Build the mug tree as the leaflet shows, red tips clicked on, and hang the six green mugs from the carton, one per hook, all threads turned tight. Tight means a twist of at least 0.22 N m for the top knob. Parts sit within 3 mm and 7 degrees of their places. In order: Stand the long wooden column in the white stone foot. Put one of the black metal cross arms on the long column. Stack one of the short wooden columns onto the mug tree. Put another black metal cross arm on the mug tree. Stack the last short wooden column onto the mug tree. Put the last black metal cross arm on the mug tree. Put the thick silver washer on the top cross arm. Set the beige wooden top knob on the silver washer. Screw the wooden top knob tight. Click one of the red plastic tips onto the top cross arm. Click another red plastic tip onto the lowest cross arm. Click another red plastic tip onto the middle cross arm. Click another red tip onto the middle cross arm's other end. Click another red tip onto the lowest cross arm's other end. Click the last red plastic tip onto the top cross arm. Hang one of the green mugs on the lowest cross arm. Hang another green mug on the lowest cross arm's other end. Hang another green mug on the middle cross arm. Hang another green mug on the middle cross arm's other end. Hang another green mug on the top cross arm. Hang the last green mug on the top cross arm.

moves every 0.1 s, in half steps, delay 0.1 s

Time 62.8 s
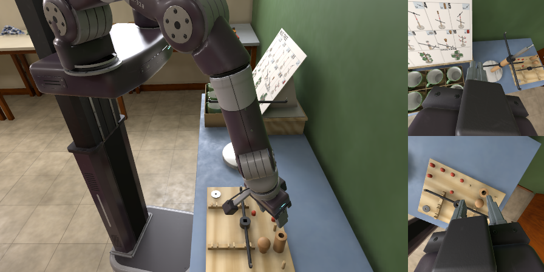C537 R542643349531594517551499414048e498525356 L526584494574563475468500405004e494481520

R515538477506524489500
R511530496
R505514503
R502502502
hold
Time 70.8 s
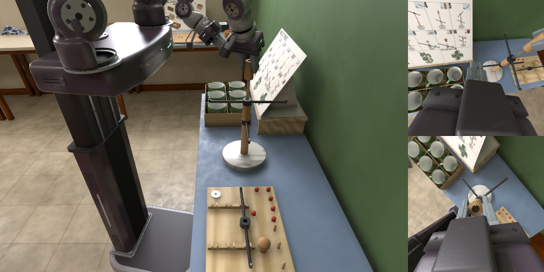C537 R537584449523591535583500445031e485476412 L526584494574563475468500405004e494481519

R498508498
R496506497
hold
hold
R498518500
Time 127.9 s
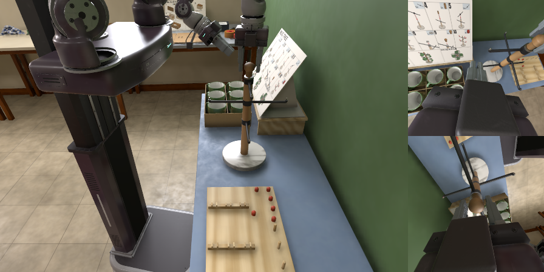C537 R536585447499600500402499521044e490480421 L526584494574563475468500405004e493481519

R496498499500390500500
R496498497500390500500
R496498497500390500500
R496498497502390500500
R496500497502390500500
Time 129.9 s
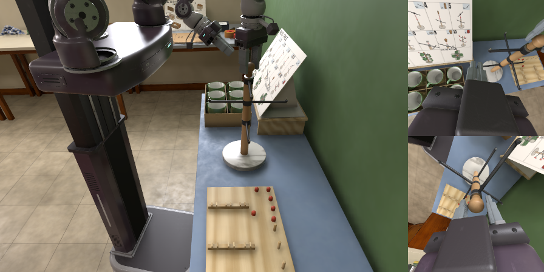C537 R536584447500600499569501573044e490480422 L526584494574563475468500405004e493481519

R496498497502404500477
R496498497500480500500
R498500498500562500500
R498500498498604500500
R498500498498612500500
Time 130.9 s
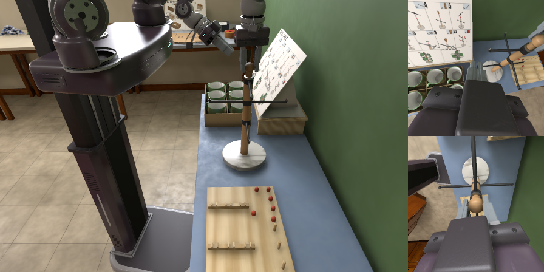C537 R536585447500600499600500497032e490480422 L526584494574563475468500405004e493481519

R498500498500610500500
R498500498500610500500
R498500498500612500500
R498500498500610502500
R498500498500612502500
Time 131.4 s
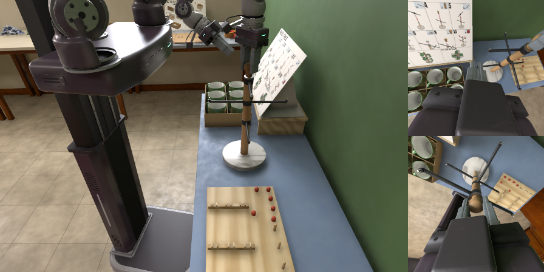C537 R536585447499600499550500413032e490481421 L526584494574563475468500405004e493481519

R498500498500610500500
R498500498498610500500
R498498498498612500500
R498498498498608500500
R498498498498594500500
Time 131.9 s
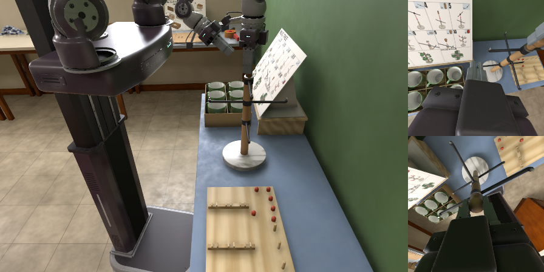C537 R536585447499600500452500412032e491481421 L526584494574563475468500405004e493481519

R498498498498576500500
R498498498498558502500
R498498498500540502500
R498498498500522502500
hold
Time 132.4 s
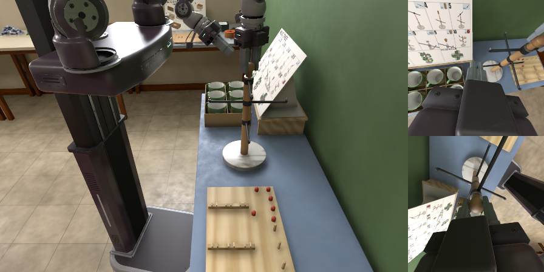C537 R536585447499600500413499450032e490480421 L526584494574563475468500405004e493481519

hold
R498498498498520500500
R498498498498540500500
R498498498500548502500
R498498498500548502500
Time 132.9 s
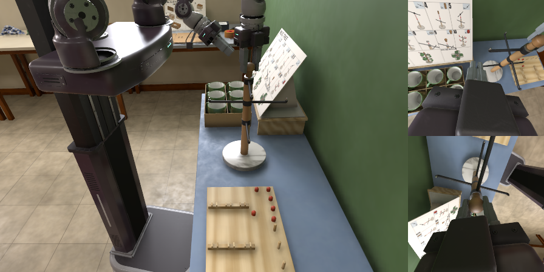C537 R536585447499600500405499468032e490480421 L526584494574563475468500405004e493481519

R498498498500548500500
R498498498500546500500
R498498498500530500500
hold
hold
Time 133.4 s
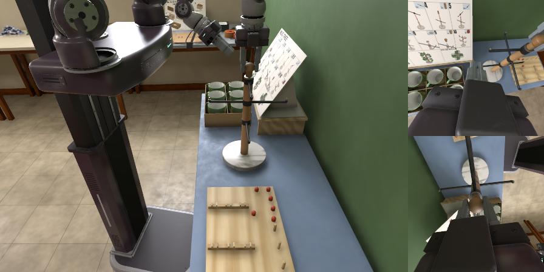C537 R536585447499600500400499500032e490480421 L526584494574563475468500405004e493481519

R498498498500502500518
hold
hold
hold
R496494499 L500498502500500500522
R496474499 L503502523500502502500
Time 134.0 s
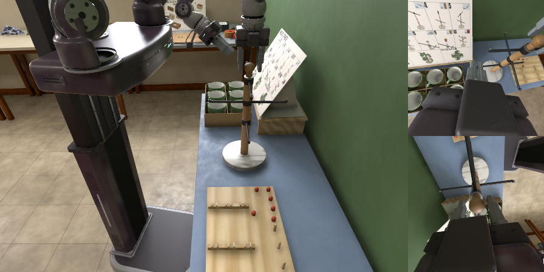C537 R536585447499600500400499502050e490480421 L526584494574563475468500405004e493481519

R497454495 L510506551499506504500
R499450485496498501500 L517510583501510506500
R506458471493496503500 L520512608503514507500
R518484443487492503500 L520514617504514509500
R532512415483490505500 L518514610506512509500
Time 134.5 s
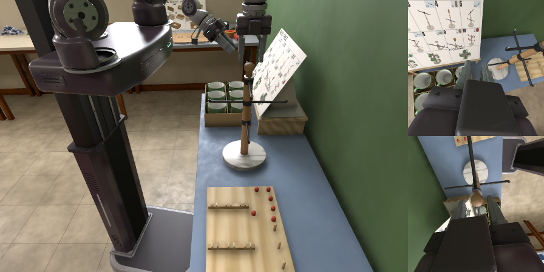C537 R536575444499600498400499500050e488476419 L530586511569566470462499408026e489480528

R543540401481492502500 L513510583507510508500
R548560398482494498476 L509506553505506505500
R546572399482494496500 L503500523
R539580402484494497500 L499498506
R528586406484494497500
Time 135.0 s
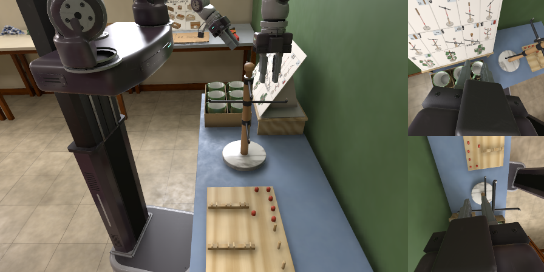C537 R548586421498599483400497494026e498484413 L533589531563571468455500411026e488481536

R519588408484494497500
R511594410484494497500
R506596413484494497500
R499598416484494497500
R495602417484496497500
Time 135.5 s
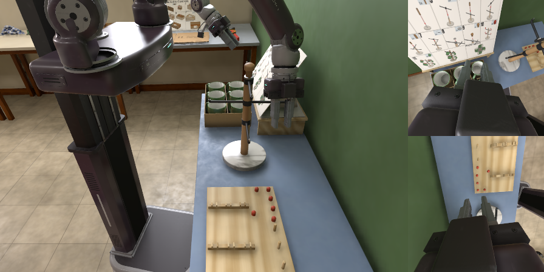C537 R553608399500596471401496489026e508502405 L533589531563571468455500411026e488481536

R490602420485494495500
R488604422485494495500
R487602428483492492500
R484606431478490489500
R481602443474486488500
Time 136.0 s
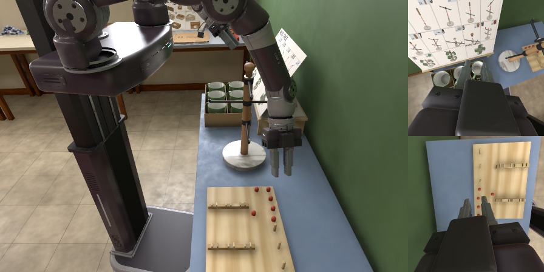C537 R551637377504590458401497485026e511526398 L533589531563571468455500411026e488481536

R482594459474484488500
R488570479481488492500
R491550492
R498524500
hold
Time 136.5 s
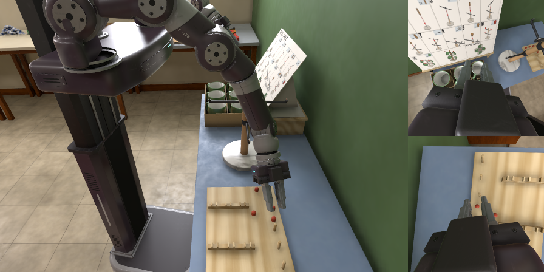C537 R548658367513581443403499476026e507550397 L533589531563571468455500411026e488481536

R498500500500498498500
hold
hold
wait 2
L496496497
hold
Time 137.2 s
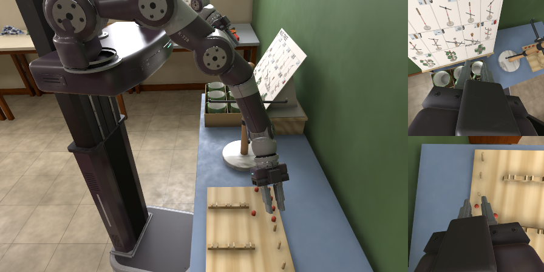C537 R548659368515581444403500475026e506551397 L533589531563571468455500411026e488481536

L495496497
hold
hold
L498498498
R502510500
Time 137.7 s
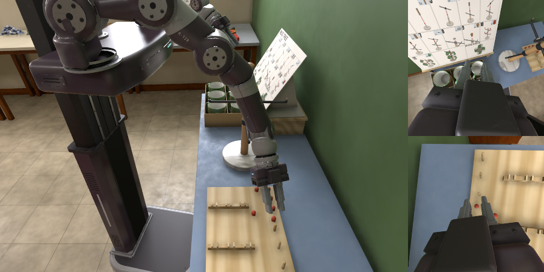C537 R548659368515581444403500475026e506551397 L533588531563571468455500411026e488481536

R505532503
R504544503
R500542500498500498500
R500532500
R500520500
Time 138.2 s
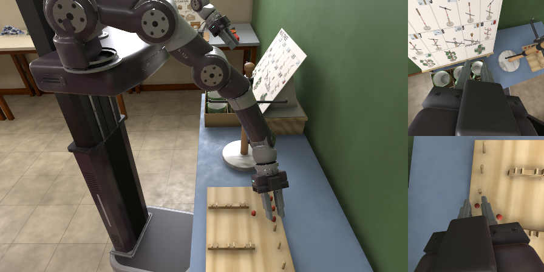C537 R549668368514581443403500475026e504561398 L533589530563571468455500411026e488481536

R500508500
R498502500
R498500500500500500474
hold
hold
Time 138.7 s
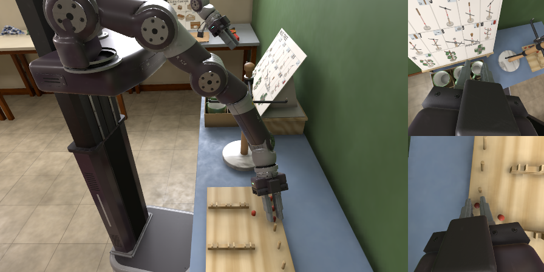C537 R549670368515581443403500475012e503565398 L533589530563571468455500411026e488481536

hold
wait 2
R496472497502500500500
R493444496506496501500e528416494 Le500500498
R477424493519490506500
R452414494530482512500
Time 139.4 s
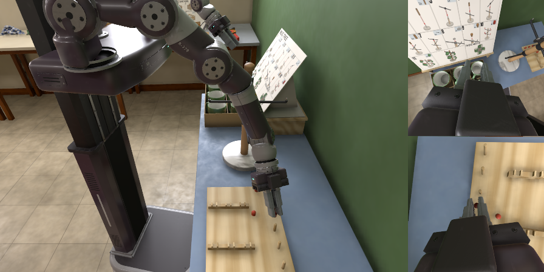C537 R548663368516583446404501473012e505557397 L533588530563571468455500411026e488481536

R427410515525478516500
R412412539515476515500
R414422562503476515500
R420426577498476512500
R431432588492476509500
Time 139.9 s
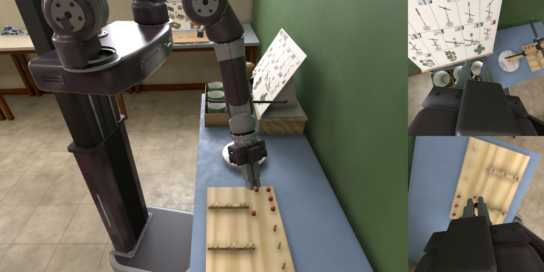C537 R530641378516591462412495453012e502523396 L533588530563571468455500411026e488481536

R437436595491476504500
R448436600492476500500
R460434604493476496500
R475434607495476495500
R488432614496476491500
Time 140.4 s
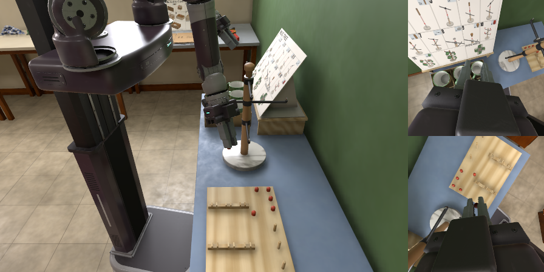C537 R517623404525588459425491435012e489506417 L533589530563571468455500411026e488481536

R500434616498476489500
R510438617500476490500
R518444618502478490500
R521452625502478490500
R524472630504478493500
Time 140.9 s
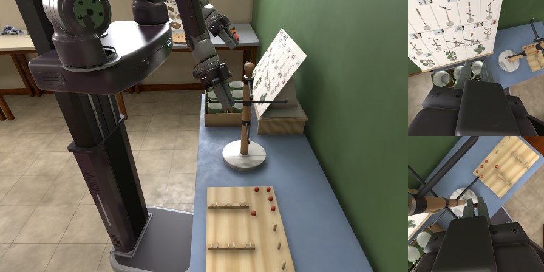C537 R519609431540584464438496422012e477495433 L533588531563571468455500411026e488481535

R526494630503476496500
R528520629505476497500
R529540625505476497500
R534552611505474497500
R537558596503476496500e518576553 Le500502500
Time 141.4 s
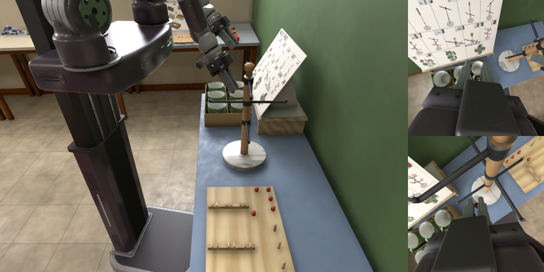C537 R526610465550583474455500411012e475504447 L533588531563571468455500411026e488481535

R541554566501480494500
R546544534499486494500
R545530509
R536518495
R520506492500498498500
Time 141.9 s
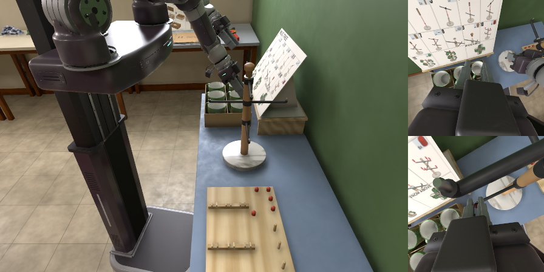C537 R538623480555581481468500405012e480522454 L533588531563571468455500411026e487480535

R507500495
hold
hold
R496500497
R495508497
